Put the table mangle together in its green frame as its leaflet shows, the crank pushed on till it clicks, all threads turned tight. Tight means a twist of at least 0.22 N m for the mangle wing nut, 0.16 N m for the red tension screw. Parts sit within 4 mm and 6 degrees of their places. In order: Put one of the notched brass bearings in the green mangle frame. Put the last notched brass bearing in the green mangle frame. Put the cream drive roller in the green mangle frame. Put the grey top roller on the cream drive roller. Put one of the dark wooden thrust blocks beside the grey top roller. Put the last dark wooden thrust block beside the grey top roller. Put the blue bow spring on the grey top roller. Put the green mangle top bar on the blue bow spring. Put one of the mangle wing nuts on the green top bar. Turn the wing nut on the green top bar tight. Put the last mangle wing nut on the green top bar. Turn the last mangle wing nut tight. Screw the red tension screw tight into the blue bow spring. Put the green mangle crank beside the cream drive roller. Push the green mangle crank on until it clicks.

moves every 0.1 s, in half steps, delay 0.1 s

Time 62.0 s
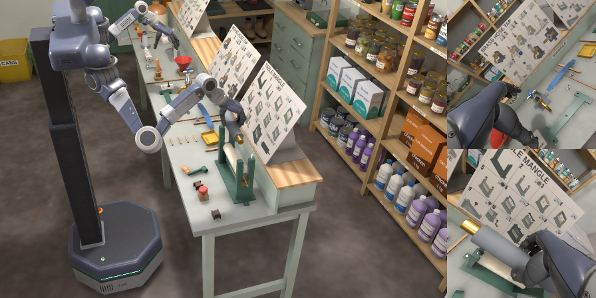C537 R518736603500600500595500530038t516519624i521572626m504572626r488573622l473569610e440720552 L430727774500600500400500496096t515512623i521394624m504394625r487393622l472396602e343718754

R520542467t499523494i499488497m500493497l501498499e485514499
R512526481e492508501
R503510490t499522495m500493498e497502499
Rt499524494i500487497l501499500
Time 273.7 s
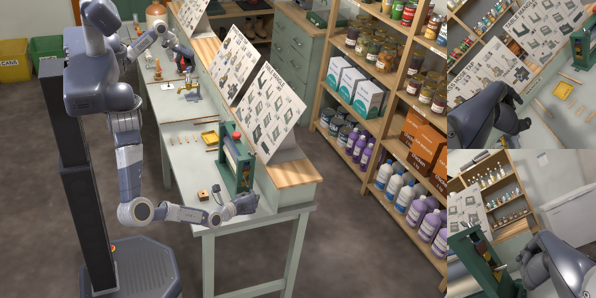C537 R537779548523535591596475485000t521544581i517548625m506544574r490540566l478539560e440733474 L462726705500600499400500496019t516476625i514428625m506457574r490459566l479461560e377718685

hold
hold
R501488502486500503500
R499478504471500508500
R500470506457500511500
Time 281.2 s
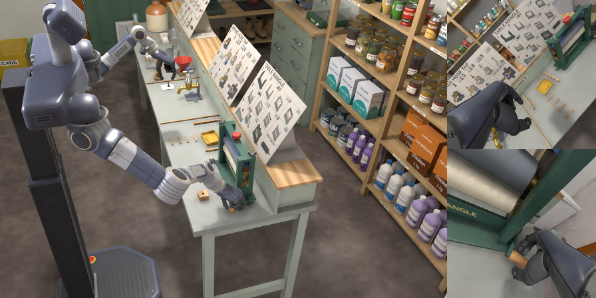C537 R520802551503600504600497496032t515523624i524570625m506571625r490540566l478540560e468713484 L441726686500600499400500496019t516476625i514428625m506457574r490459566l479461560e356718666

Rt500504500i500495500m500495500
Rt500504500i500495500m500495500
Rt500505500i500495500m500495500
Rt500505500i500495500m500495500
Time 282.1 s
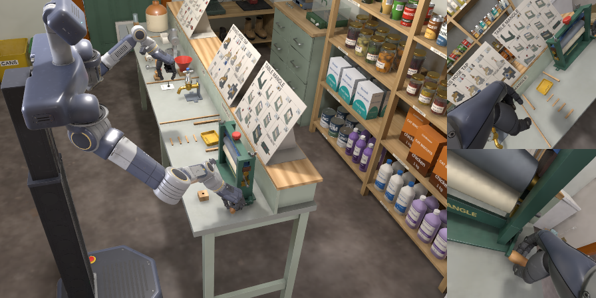C537 R520802551503600504600497496019t515530624i524563625m507564625r490540564l479540558e468713484 L441726686500600499400500496019t516476625i514428625m506457574r490459566l479461560e356718666

R499498498i498490497r500500497
Ri499489497l500500498
Rr500500497l500500498
hold
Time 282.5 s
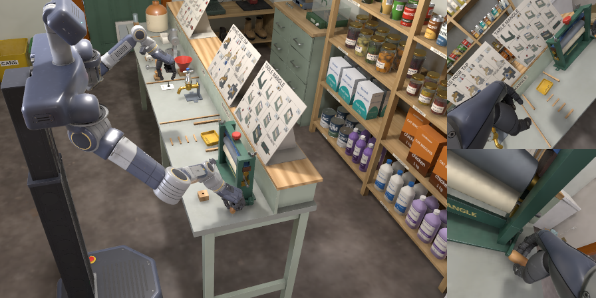C537 R520802551503600504600497496018t516530624i523563625m506563625r490540561l479540555e468713484 L441726686500600499400500496019t516476625i514428625m506457574r490459566l479461560e356718666

R497490499r500501497l500501498
R497478497
R482476490500496500500
R459486478499490503500m500490496r500501498l500501498
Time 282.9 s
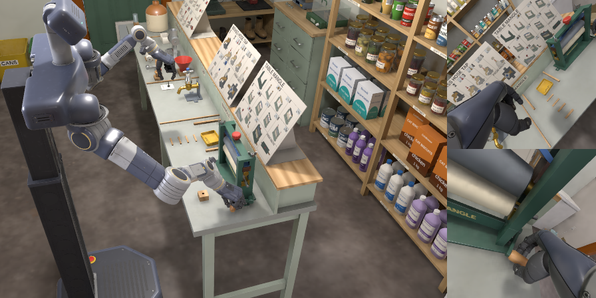C537 R520799550503600504600497497018t516530624i524563625m506563625r490541558l479541553e469712483 L441726686500600499400500496019t516476625i514428625m506457574r490459566l479461560e356718666

R436496469499486503500e486490454
R420498460496482501500e481488445
R420500460496482501500t501519494r499501499e478490448
R431502465497486503500e479492459
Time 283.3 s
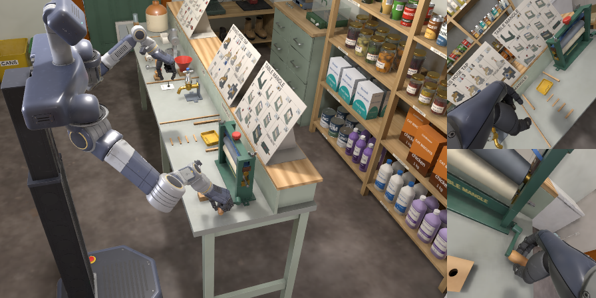C537 R505798543502600502600498508018t516530624i524563625m506563625r490542556l478541551e465710473 L441726686500600499400500496019t516476625i514428625m506457574r490459566l479461560e356718666

R449504475497490503500e484496474
R469508485499494503500e491500486
R485514493
R492518496t502519494m500491497r500501500
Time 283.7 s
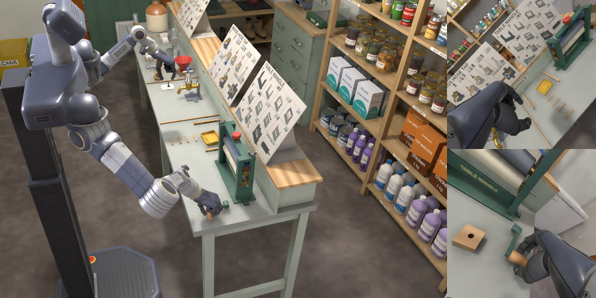C537 R496799539500600501599500515018t515530624i524563625m506563625r490542556l478542551e461709466 L441726686500600499400500496019t516476625i514428625m506457574r490459566l479461560e356718666

R497514497t501509498i499495499m500496499
Rt500499500i500501500m499500500r500499500
Rt500498500i500502500m500501500r500499500
Rt500498500i500503500m500503500
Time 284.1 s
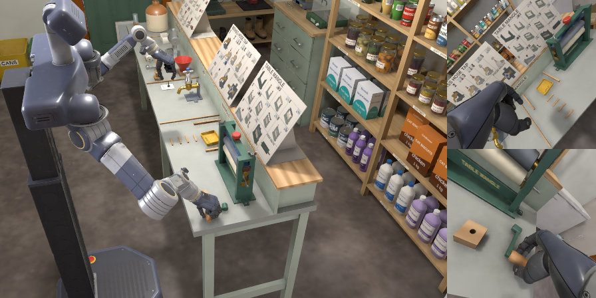C537 R496802539500600501599500515021t515528624i524564626m506564625r490542556l478542551e460711466 L441726686500600499400500496019t516476625i514428625m506457574r490459566l479461560e356718666

Rt500497500i500504500m500504500
Rt500492500i500509500m500509500r500499502l500499501
Rt500492500i500509500m500508500r500499503l500499503
Rr500499507l501497504
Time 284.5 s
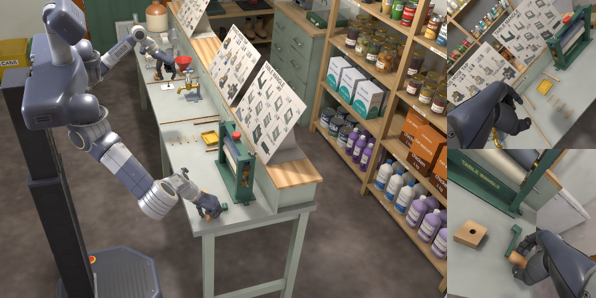C537 R495802539500600501599500515033t515523624i524571626m506571625r490541557l478541551e460711466 L441726686500600499400500496019t516476625i514428625m506457574r490459566l479461560e356718666

Rt500497500l501499505
Rm500501500
Rr500500502l500500503
Rr500500502
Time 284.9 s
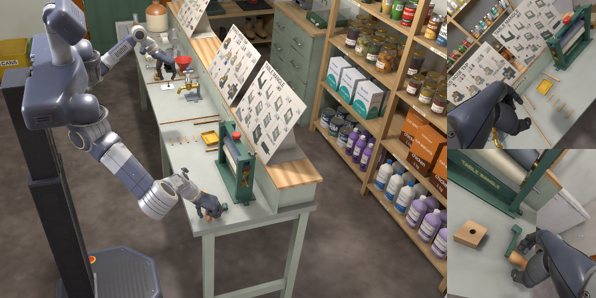C537 R496802539500600501599500515042t515519624i524575626m506575625r490540564l479539557e460711466 L441726686500600499400500496019t516476625i514428625m506457574r490459566l479461560e356718666

Rr500500502l500500502
Rr500500502
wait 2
R500482500
R500466500
R499464498
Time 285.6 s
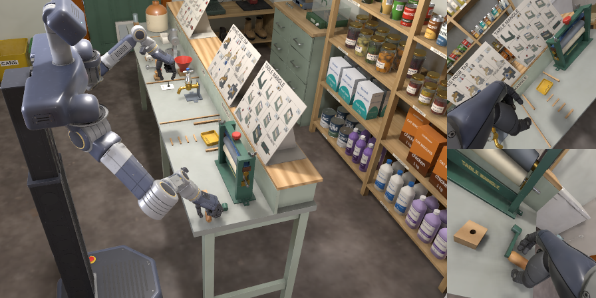C537 R496800539500600501599500515042t515518624i524575626m506575625r490540566l478539559e461711466 L441726686500600499400500496019t516476625i514428625m506457574r490459566l479461560e356718666

R497472497e509478497
R497484497e508484499
R499494498e503496501
hold
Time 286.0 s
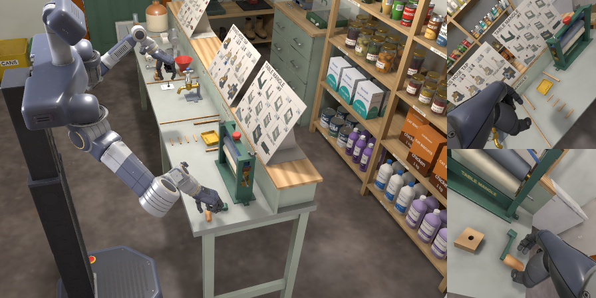C537 R495795539500600501599500515042t515518624i524575626m506575625r490540566l478539559e462706464 L441726686500600499400500496019t516476625i514428625m506457574r490459566l479461560e356718666

hold
hold
Rt500493501i500509500m500504500r500500501
Rt499476500i500527496m500519499r499502515l501499507
Rt500458492i498542489m499535494r497524542l499505528
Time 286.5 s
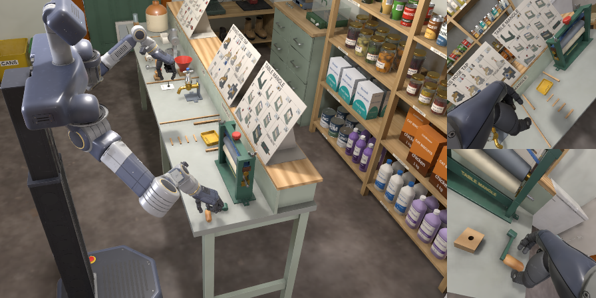C537 R496794539500600501599500515049t515515625i524580626m506577625r490540567l478539559e462707464 L441726686500600499400500496019t516476625i514428625m506457574r490459566l479461560e356718666

Rt500456484i497539486m498542488r496564545l495539545
Rt500468482i497527486m498535485r498581523l489578523
Ri499514490r501561500l491576499
Rt500495494m500510493l499548479
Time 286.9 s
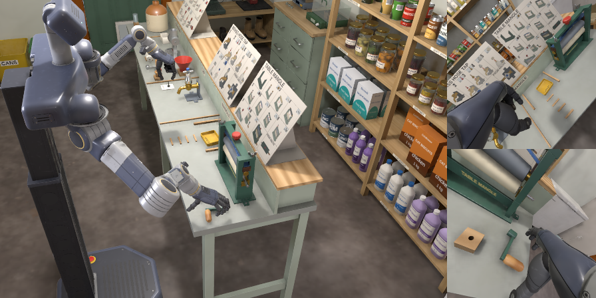C537 R496794539500600501599500515096t515466610i521625611m504624613r486609614l469595604e462707464 L441726686500600499400500496019t516476625i514428625m506457574r490459566l479461560e356718666

Rt501499498m500504497r501514493l502513489
R500498500500498500500t501504504i500497504m500496504r500501502l504496504
R510490509499488498500t500511510i500489510m500488510r499491508l503490509
R520482521499480498500t500511509i500488510l501495505
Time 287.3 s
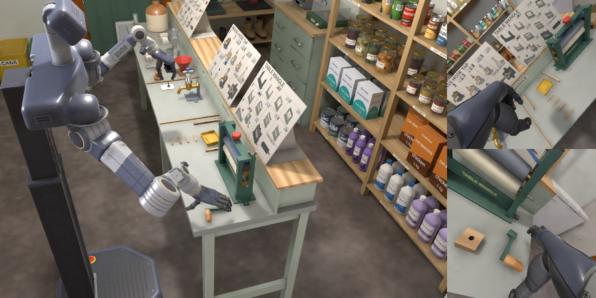C537 R496794539500600500599500517096t515466608i521628609m504627611r488626609l471617592e462706464 L441726686500600499400500496019t516476625i514428625m506457574r490459566l479461560e356718666

R528482531500474500500t500511507i500487509m500489508l500496503
R528486532500472500500t500507504m500495504r500496503
R522492526500476500500m500496503r500497502
R516496516500484500500t500501501m500499500
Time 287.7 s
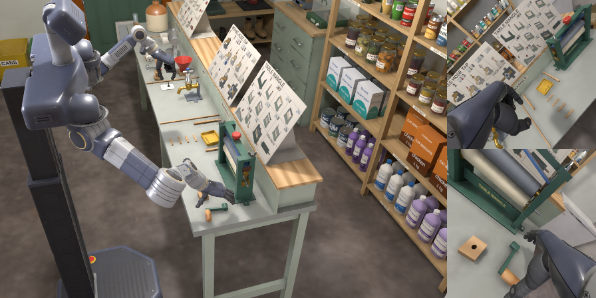C537 R502791546500600500593500536096t515479618i521614620m504615621r487615617l472611597e467700468 L441726686500600499400500496019t516476625i514428625m506457574r490459566l479461560e356718666

R508498506500492500500t500497498i500496502m500497501
R501498502t500495497i501500500m500499500
Rt500502501i500500499
Rt500508503i500498500m500499500
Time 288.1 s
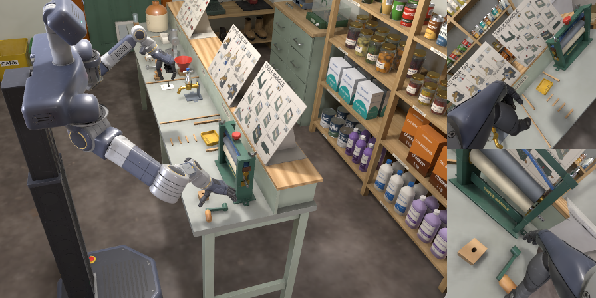C537 R504791547500600500591500541096t515476617i521611621m504613621r487614617l472611597e469698470 L441726686500600499400500496019t516476625i514428625m506457574r490459566l479461560e356718666

R497502499t500502501i500501500m500501500
R497518497t500502500i500499500m500499500e499510504
R497534497503500501500t500509503i500495502m500497501e496522508
R497538497t500500501i500501499m500501500e494528508
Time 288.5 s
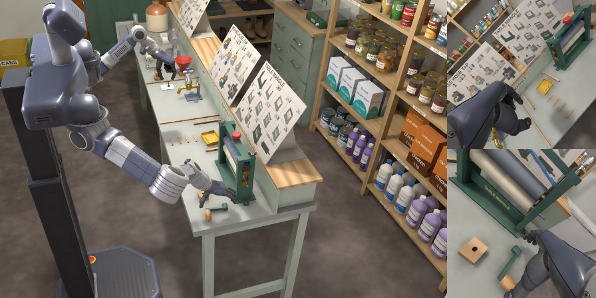C537 R503794547500600500591500541096t515481619i521611621m504613621r487614617l472611597e469699470 L441726686500600499400500496019t516476625i514428625m506457574r490459566l479461560e356718666

R497536497t500498500i500503499m500502500
R497530499
R499522498
R499512498t500499499
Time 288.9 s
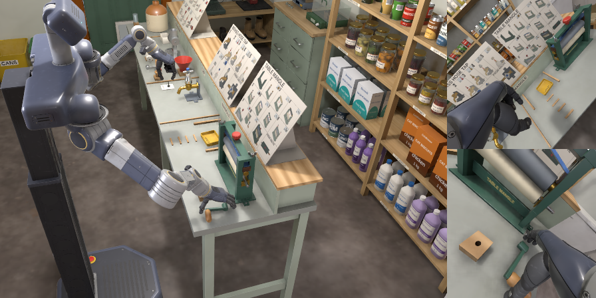C537 R503801547499600501591501541096t515482620i521612620m504614622r487614617l472611597e467705471 L441726686500600499400500496019t516476625i514428625m506457574r490459566l479461560e356718666

hold
hold
Rt500504502i500497502m500495502r500497502l500495504
Rt500510505i500490505m500487503r500489504l500489507
Rt500510505i500489505r500489504
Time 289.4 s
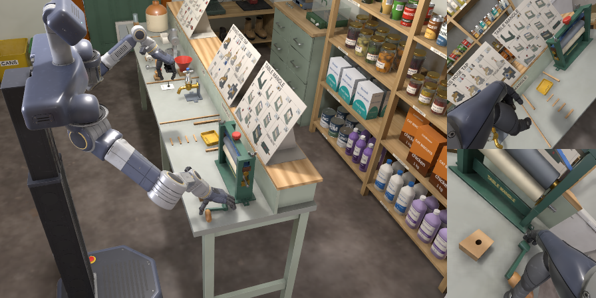C537 R503802547499600501591500541096t515482619i521612620m504613622r487613618l472610598e467706472 L441726686500600499400500496019t516476625i514428625m506457574r490459566l479461560e356718666

Rt500509503i500489503m500490502r500490502l500491505
Rt500501500i500502499m500498501r500494501l500497502
Rt500512503i500497501m500496501l500499501
Rt501527504i499490503m500493501
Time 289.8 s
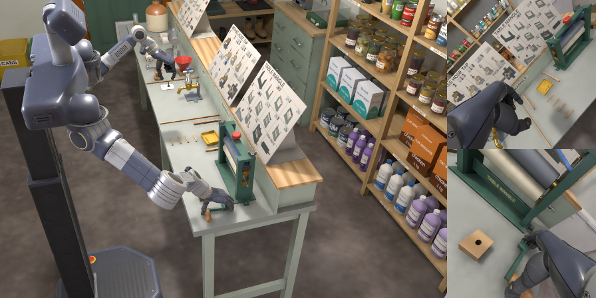C537 R503802547499600501591500541096t515488623i521604624m504600625r487600622l472599605e467706472 L441726686500600499400500496019t516476625i514428625m506457574r490459566l479461560e356718666

Rt501537503i499481504m500489500
Rt501535502
Rt501536503i499477505m500484500r500496500l500497501
hold
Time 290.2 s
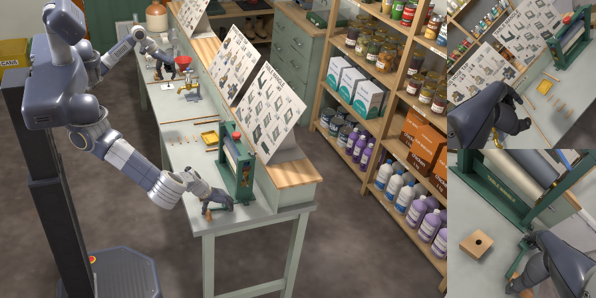C537 R503802547499600501591501541095t515493624i521605624m504601625r487599622l472599605e467706472 L441726686500600499400500496019t516476625i514428625m506457574r490459566l479461560e356718666

hold
R501474497t500537502
R503444497501500497500e511458490
R522422497504496486500
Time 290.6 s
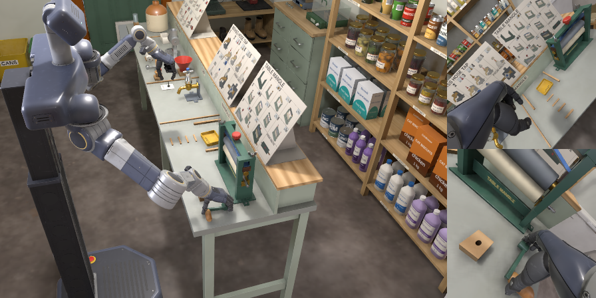C537 R503800547499600501591500541095t515492624i521604625m504600625r487595622l472596606e467705471 L441726686500600499400500496019t516476625i514428625m506457574r490459566l479461560e356718666

R543414496506492475500
R559410494508488468500
R569418493509488465500e482486468
R572462494508488463500e473530478
